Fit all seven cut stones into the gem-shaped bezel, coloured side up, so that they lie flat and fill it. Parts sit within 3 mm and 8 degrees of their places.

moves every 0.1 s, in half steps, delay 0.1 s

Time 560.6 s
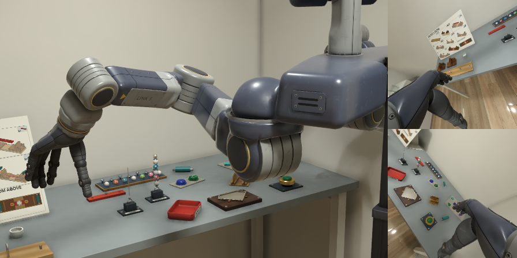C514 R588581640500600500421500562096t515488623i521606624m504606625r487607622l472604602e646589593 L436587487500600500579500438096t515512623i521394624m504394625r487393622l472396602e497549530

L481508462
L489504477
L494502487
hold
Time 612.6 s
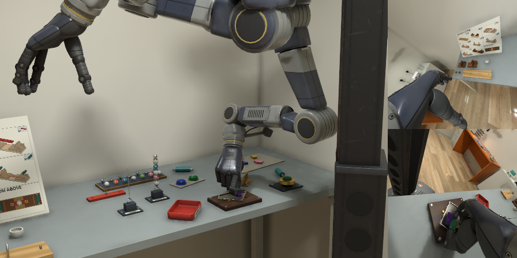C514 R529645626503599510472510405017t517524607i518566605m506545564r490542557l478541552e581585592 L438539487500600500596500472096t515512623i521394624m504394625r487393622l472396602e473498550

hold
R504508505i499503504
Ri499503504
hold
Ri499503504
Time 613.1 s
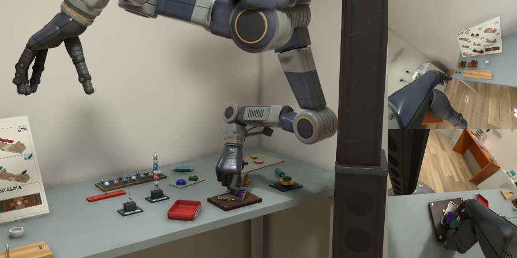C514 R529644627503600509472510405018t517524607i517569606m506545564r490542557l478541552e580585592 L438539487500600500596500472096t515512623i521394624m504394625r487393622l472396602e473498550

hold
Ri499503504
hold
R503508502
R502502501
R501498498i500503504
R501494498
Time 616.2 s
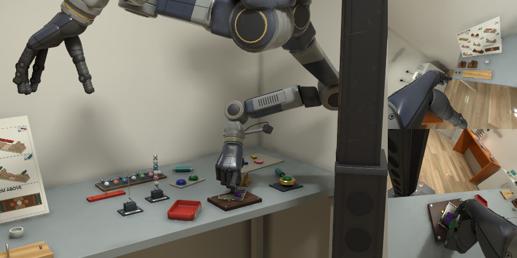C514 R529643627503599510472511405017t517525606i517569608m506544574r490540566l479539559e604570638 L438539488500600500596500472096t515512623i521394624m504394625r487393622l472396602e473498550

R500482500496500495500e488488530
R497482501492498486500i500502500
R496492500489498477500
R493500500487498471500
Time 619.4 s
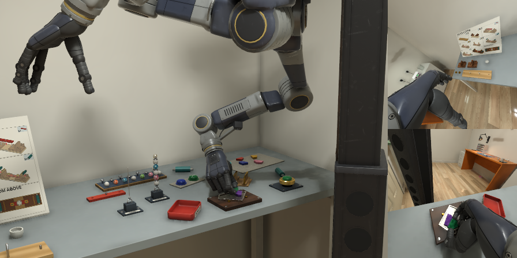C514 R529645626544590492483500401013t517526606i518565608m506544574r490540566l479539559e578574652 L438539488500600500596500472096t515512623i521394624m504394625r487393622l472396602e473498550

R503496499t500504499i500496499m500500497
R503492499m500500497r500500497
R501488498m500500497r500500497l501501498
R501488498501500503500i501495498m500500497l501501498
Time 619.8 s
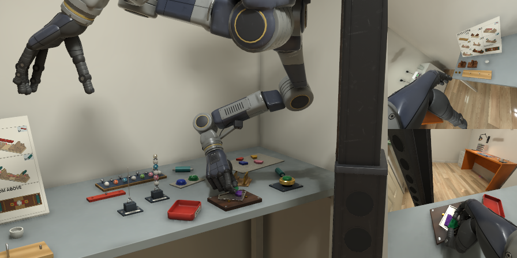C514 R529644626544590492483500401012t517527606i517565608m506544570r490540563l479539556e579573653 L438539488500600500596500472096t515512623i521394624m504394625r487393622l472396602e473498550

R500490496503502511500m500500497r500500497l500501498
R499494494505506519500
R497496493507508528500m500500497r500501497l500500498
R497498493507510530500
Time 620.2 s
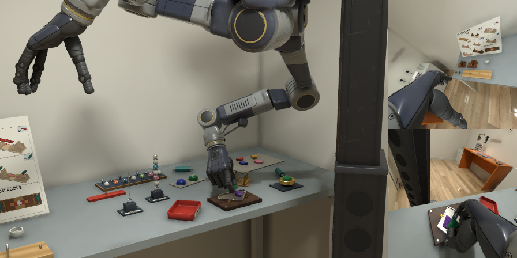C514 R528642625534594493480500402012t517527607i518565608m506544567r491540560l479541554e583573651 L438539488500600500596500472096t515512623i521394624m504394625r487393622l472396602e473498550

R496500491508510533500
R495500492509510531500m500501499r499501499l500501499
R495500492507508528500
R497502493504506524500
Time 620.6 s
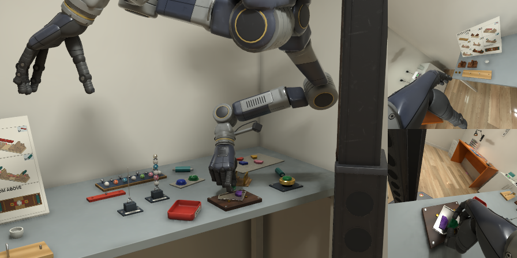C514 R526642624510599498472501404012t517527607i518565608m506544564r490542558l479541552e596571645 L438539488500600500596500472096t515512623i521394624m504394625r487393622l472396602e473498550

R499502494502504515500
R499500497502502508500
hold
hold
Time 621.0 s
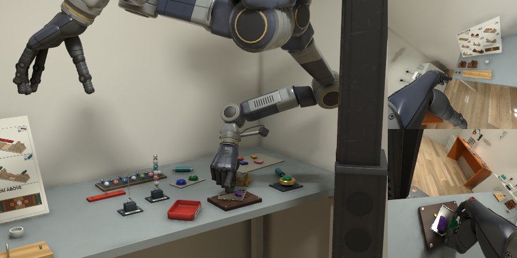C514 R525643623500600500470500405012t517527607i518565608m506545564r490542557l478541552e601570641 L438539488500600500596500472096t515512623i521394624m504394625r487393622l472396602e473498550

hold
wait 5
R503502499510500499500
R504506500517498496500e499494513
R506508499512498496500
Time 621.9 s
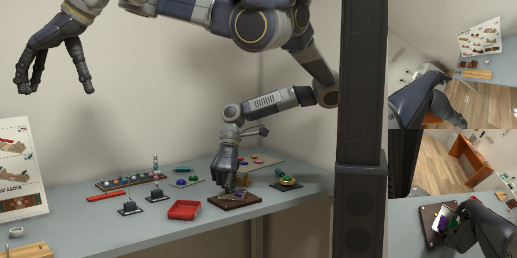C514 R525643624501600504470504405012t517527607i518565608m506545564r490542557l478541552e601570642 L438539488500600500596500472096t515512623i521394624m504394625r487393622l472396602e473498550

R504508498506498499500
R503508499
R503506499
R504502500
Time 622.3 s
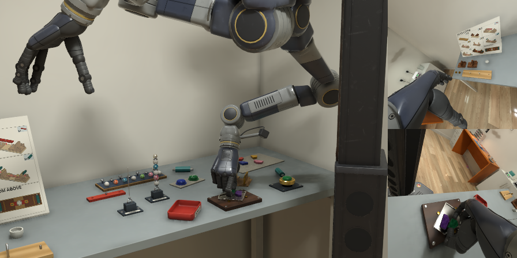C514 R525645624502600509472509405012t517527607i518565608m506545564r490542557l478541552e601569643 L438539488500600500596500472096t515512623i521394624m504394625r487393622l472396602e473498550

R508500503
R510500504
R510500504
R510500504
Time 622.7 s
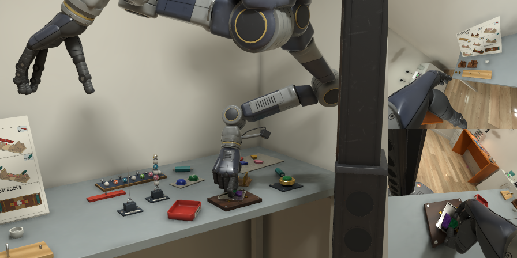C514 R527646625502600508471509405012t517527607i518565608m506545564r490542557l478541552e602569643 L438539488500600500596500472096t515512623i521394624m504394625r487393622l472396602e473498550

R508500503
R508498503
R508498503
R508500503
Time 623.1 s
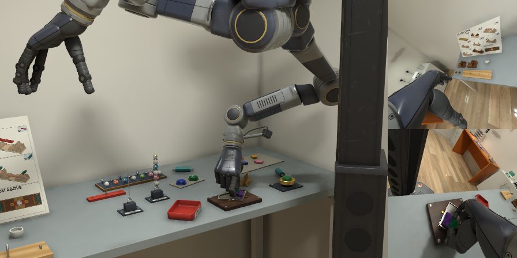C514 R528645625502600508472509405012t517527607i518565608m506545564r490542557l478541552e603568643 L438539488500600500596500472096t515512623i521394624m504394625r487393622l472396602e473498550

R506500501
hold
hold
hold
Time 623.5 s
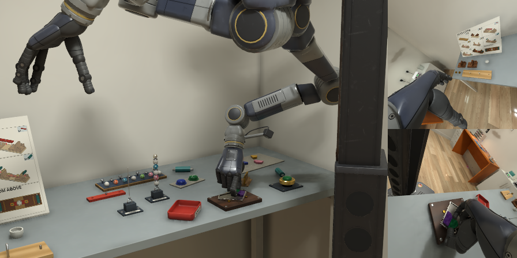C514 R529646626502600508471509405012t517527607i518565608m506545564r490542557l478541552e604568643 L438539488500600500596500472096t515512623i521394624m504394625r487393622l472396602e473498550

R500498500
hold
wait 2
Rt500501499i501497499
R501500498t501500500i500499500
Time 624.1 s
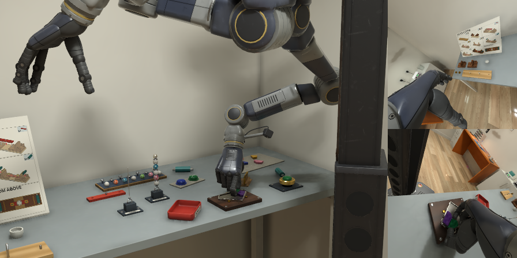C514 R529645626502600508472509405012t517527607i518565608m506545564r490542557l478541552e603568643 L438539488500600500596500472096t515512623i521394624m504394625r487393622l472396602e473498550

Rt500498500i500502500
Rt499497501i499503500
Rt499496500i499504500
Rt499498500m500499504r500499502l500499502
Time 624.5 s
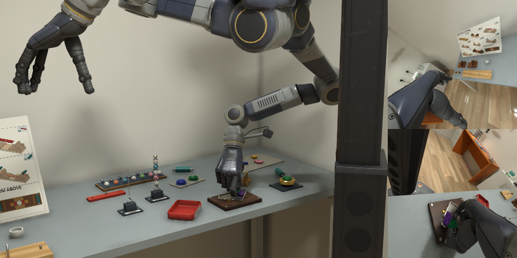C514 R529646626502600508472509405015t518526607i517567608m506545564r490542557l478541552e603568643 L438539488500600500596500472096t515512623i521394624m504394625r487393622l472396602e473498550

Rt500500499i500502499m500500506r500499504
Rm500500506l501498504
R503500502m500500506
R504500505m500499504r500500502l501499503
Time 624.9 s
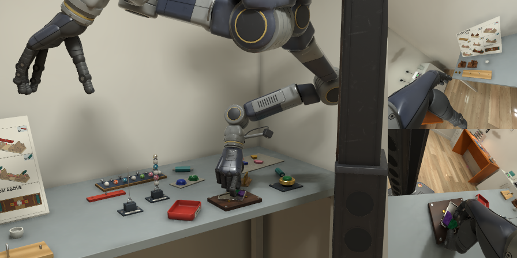C514 R529646626502600508472509405018t517524606i517570608m506544570r490541561l478540555e603568643 L438539488500600500596500472096t515512623i521394624m504394625r487393622l472396602e473498550

R503498507r500500502l500499502
R502498504m500500501r500500502l500500502
R503500502r500500502l500500502
R502500501r500500502
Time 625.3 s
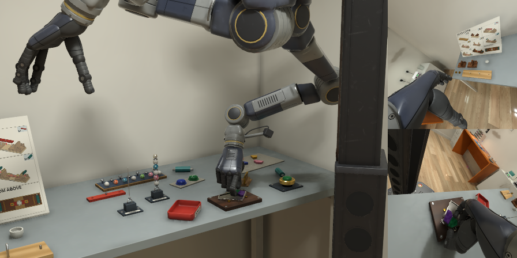C514 R529646627502600508472509405017t517524606i517570607m506543574r490541563l478539558e604567643 L438539488500600500596500472096t515512623i521394624m504394625r487393622l472396602e473498550

Ri500499500r500500502
R500498496
hold
hold
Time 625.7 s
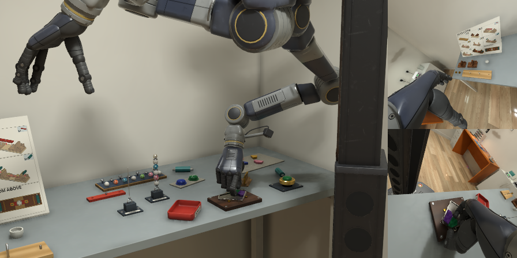C514 R529645627502600508472509405017t517524606i517570607m506544574r490541566l478539559e604567643 L438539488500600500596500472096t515512623i521394624m504394625r487393622l472396602e473498550

R501500498
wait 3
R501490498
R504480498
R511484490506500499500
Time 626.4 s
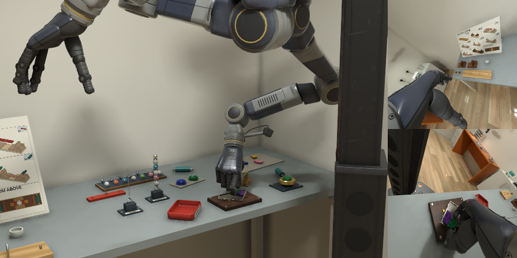C514 R529644627502600508472509405017t517524606i517569607m506544574r490541566l478539559e604567643 L438539488500600500596500472096t515512623i521394624m504394625r487393622l472396602e473498550

R516492482509500496500
R518496478511500497500
R515500479511500497500
R511506486
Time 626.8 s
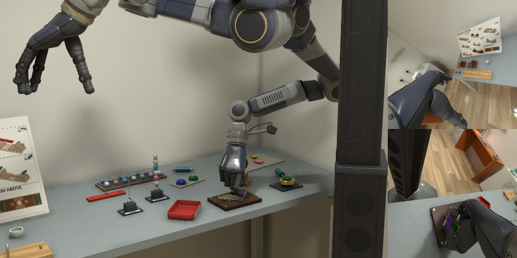C514 R532643624504599515472516405017t517524606i517569607m506544574r490541566l478539559e606565643 L438539488500600500596500472096t515512623i521394624m504394625r487393622l472396602e473498550

R505510496
R500508500
R500506500
R503502502
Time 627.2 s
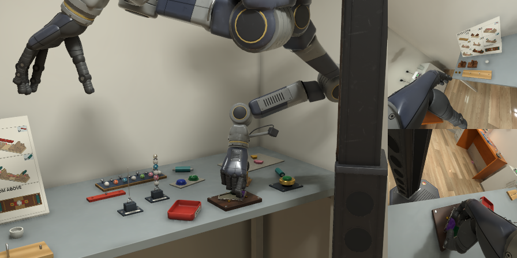C514 R533644623505598517472517406017t517524606i517569607m506544574r490541566l478539559e607565642 L438539488500600500596500472096t515512623i521394624m504394625r487393622l472396602e473498550

R504500505
R503500507
R502500504
hold
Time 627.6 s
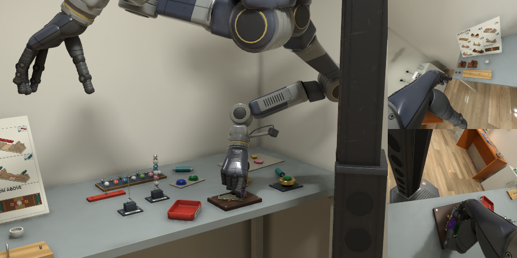C514 R533645624505599516472517406017t517524606i517569607m506544574r490541566l478539559e607565642 L438539488500600500596500472096t515512623i521394624m504394625r487393622l472396602e473498550

R502498501
R501492498
R502484497
R503482499489500503500
R505486503480500506500
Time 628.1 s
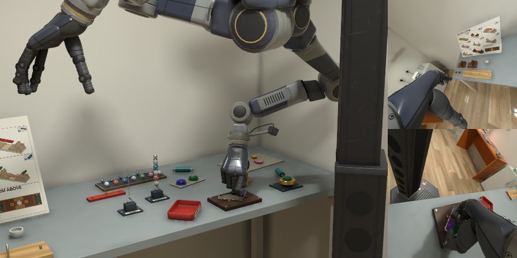C514 R533643624505599517472517406017t517524606i517569608m506544574r490541566l478539559e607565643 L438539488500600500596500472096t515512623i521394624m504394625r487393622l472396602e473498550

R505490503480500506500
R502492501483500504500
R502496501491502504500
R501498498496500502500e500496504
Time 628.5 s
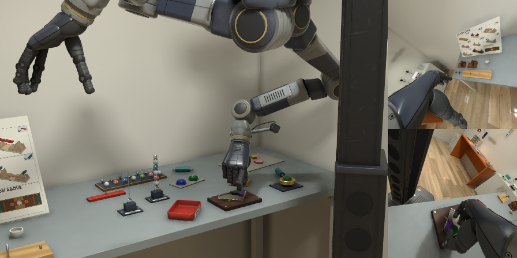C514 R533641624501600503471503404017t517524606i517569608m506544574r490541566l478539559e608564642 L438539488500600500596500472096t515512623i521394624m504394625r487393622l472396602e473498550

R501498498497500501500
hold
hold
hold
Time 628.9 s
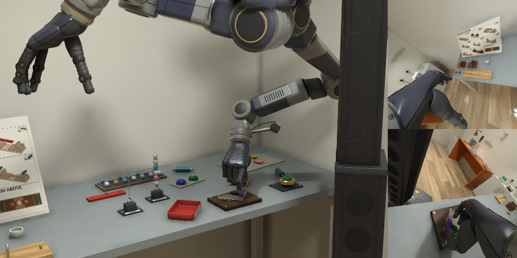C514 R533640624500600500471500404017t517524606i517569608m506544574r490541566l478539559e608563643 L438539488500600500596500472096t515512623i521394624m504394625r487393622l472396602e473498550

hold
R502490501t499496500i499504500
R502480504
R503476511500508500500i500503500
R504476521500516500500t500499500
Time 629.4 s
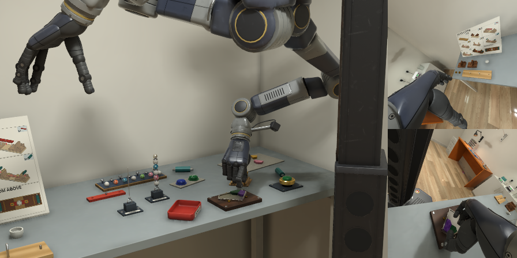C514 R533638624500600500471500404021t516522606i517572608m506544574r490541566l478539559e609563643 L438539488500600500596500472096t515512623i521394624m504394625r487393622l472396602e473498550

R507476530500522500500
R507478537500528500500
R506478544500534500500
R506480548500538500500
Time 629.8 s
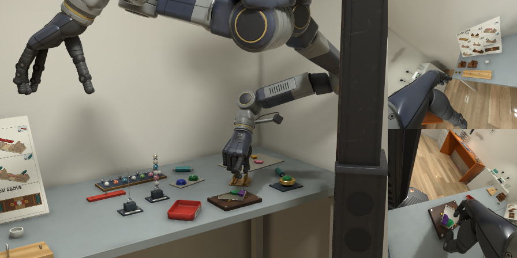C514 R534633631500600500456500410023t516521606i517573608m506544574r490541566l478539559e613560640 L438539488500600500596500472096t515512623i521394624m504394625r487393622l472396602e473498550

R507484549500538500500
R507486549500538500500
R506488548502538501500
R507490546502536501500e512496481
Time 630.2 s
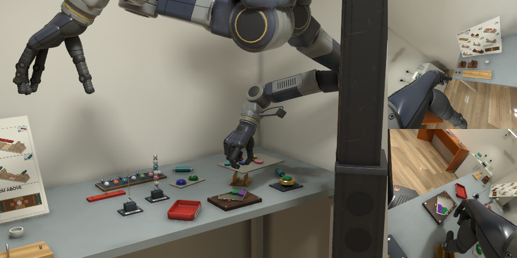C514 R535629642500600500432500427023t516521606i517573608m506544574r490541566l478539559e618559634 L438539488500600500596500472096t515512623i521394624m504394625r487393622l472396602e473498550

R506490544500536500500
R506492544500538500500
R505494545500538500500
R508496545501538498500
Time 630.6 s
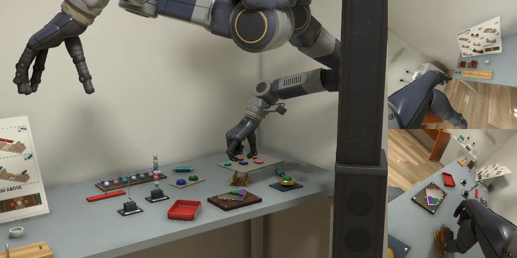C514 R536627652500600500414500449023t516521606i517573608m506544574r490541566l478539559e620559629 L438539488500600500596500472096t515512623i521394624m504394625r487393622l472396602e473498550

R506498544503538499500
R506498544502538501500
R506498544500538500500
R506500544500536500500
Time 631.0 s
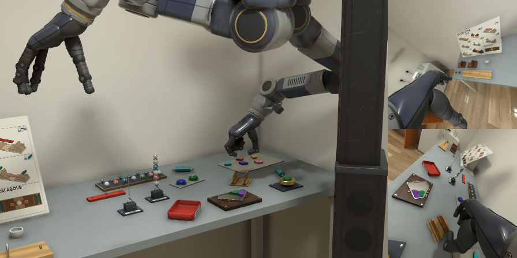C514 R537627662500600500403500476023t516521606i517573608m506544574r490541566l478539559e620561624 L438539488500600500596500472096t515512623i521394624m504394625r487393622l472396602e473498550

R506500544500536500500
R506502544502538501500e496508491
R506502544502538501500e495508490
R507504542500538500500
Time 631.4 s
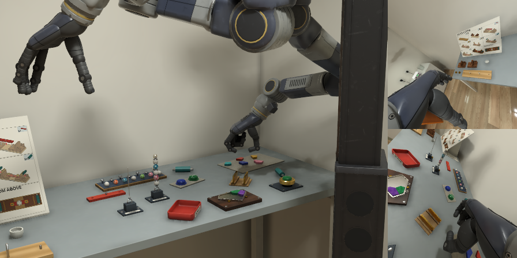C514 R538627673500600500400500505023t516521606i517573608m506544574r490541566l478539559e619563622 L438539488500600500596500472096t515512623i521394624m504394625r487393622l472396602e473498550

R507506542500538500500
R508508545503538499500
R505508545503538499500
R507510546500536500500
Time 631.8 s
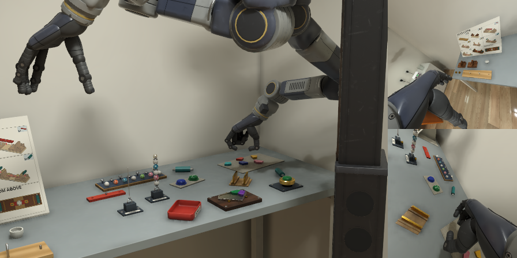C514 R540629683500600500406500533023t516521606i517573608m506544574r490541566l478539559e616566619 L438539488500600500596500472096t515512623i521394624m504394625r487393622l472396602e473498550

R507512546500536500500
R507514546500538500500
R506516548502538501500
R506518548503536499500
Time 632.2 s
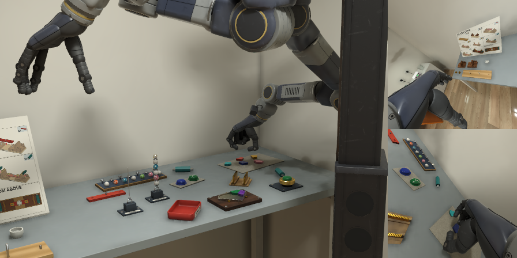C514 R541632693500600499419500559023t516521606i517573608m506544574r490541566l478539559e610572619 L438539488500600500596500472096t515512623i521394624m504394625r487393622l472396602e473498550

R506520544501534498500
R506520539500530500500
R506520532500522500500
R505520526503514499500
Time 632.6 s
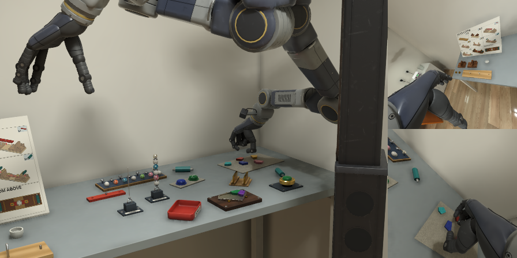C514 R542636703500600499437501578023t516521606i517573608m506544574r490541566l478539559e602577620 L438539488500600500596500472096t515512623i521394624m504394625r487393622l472396602e473498550

R504520517503508499500
R502518508
R501512503
R500506500
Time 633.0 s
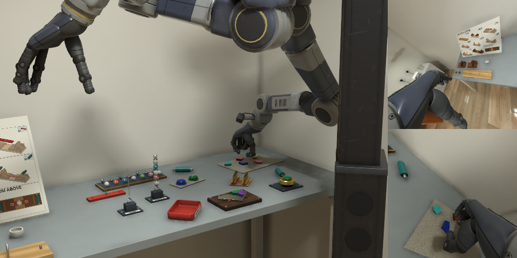C514 R542641708500600500443500582023t516521606i517573608m506544574r490541566l478539559e599579622 L438539488500600500596500472096t515512623i521394624m504394625r487393622l472396602e473498550

R501504498
hold
hold
hold
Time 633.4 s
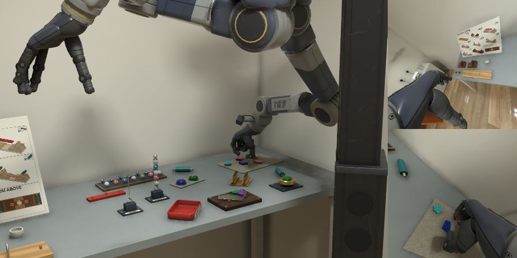C514 R542642708500600500443500582023t516521606i517573608m506544574r490541566l478539559e598579622 L438539488500600500596500472096t515512623i521394624m504394625r487393622l472396602e473498550

R501500498
hold
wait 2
R502502497
R502510497
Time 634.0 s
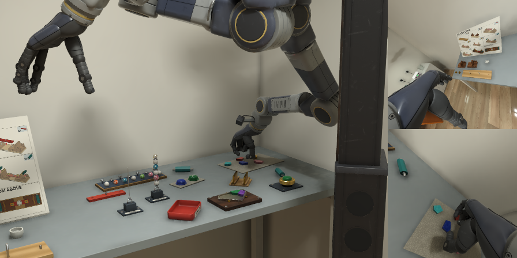C514 R542643708500600500443500582023t516521606i517573608m506544574r490541566l478539559e598579622 L438539488500600500596500472096t515512623i521394624m504394625r487393622l472396602e473498550

R501520498
R501528498
R501524498
R501518498
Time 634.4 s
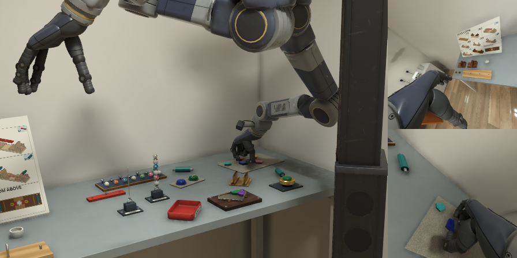C514 R542648708500600500443500582023t516521606i517573608m506544574r490541566l478539559e597579622 L438539488500600500596500472096t515512623i521394624m504394625r487393622l472396602e473498550

R501510498
hold
R504504498
Rt501504500i500497501
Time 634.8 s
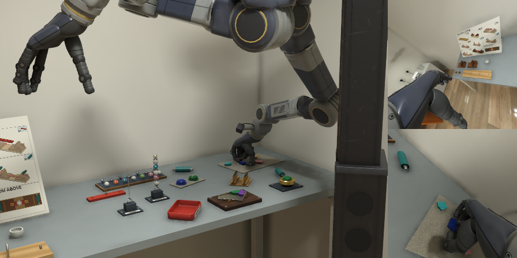C514 R542649708500600500443500582022t516521606i517573607m506544574r490541566l478539559e597580622 L438539487500600500596500472096t515512623i521394624m504394625r487393622l472396602e473498550

Rt501505500i500496501
hold
Ri500496501
Ri500496501
Rt500502501i500496501
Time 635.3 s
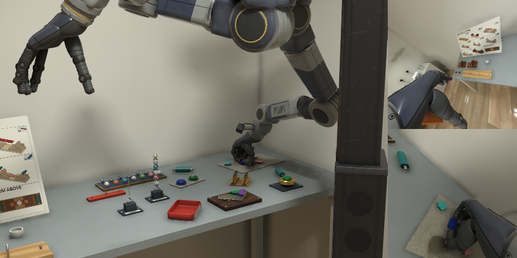C514 R542649708500600500443499582016t517525606i517569607m506544574r490541566l478539559e597580622 L438539487500600500596500472096t515512623i521394624m504394625r487393622l472396602e473498550

Rt500503501i500496501
R502504497t500499500i500500501
Rt500501499i500498499m500500499r500500499l501500499
Rt500502499i501497499m500500497r500500497l501500497
Rt500504499i501496499
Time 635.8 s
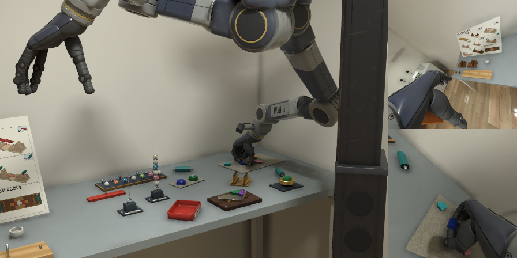C514 R542649708500600501443500582015t517525606i517566607m506544574r490541565l479539559e597580622 L438539487500600500596500472096t515512623i521394624m504394625r487393622l472396602e473498550

R502498497m500500497r500500497
R502494497m500500497r500500497l500500498
R501488498m500500497l500501498
R503484499t500501499i500497499m500500497r500501497
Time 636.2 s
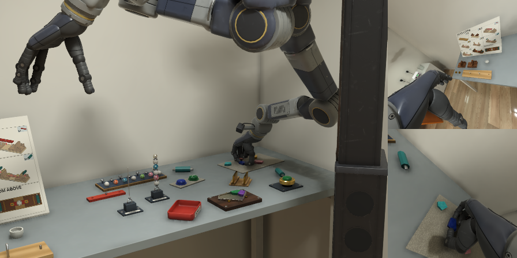C514 R542649708500600500443500582013t517527606i518566608m506544570r490540562l479539556e597580622 L438539488500600500596500472096t515512623i521394624m504394625r487393622l472396602e473498550

R503486499l500501499
Rr500501500
R501496498
hold
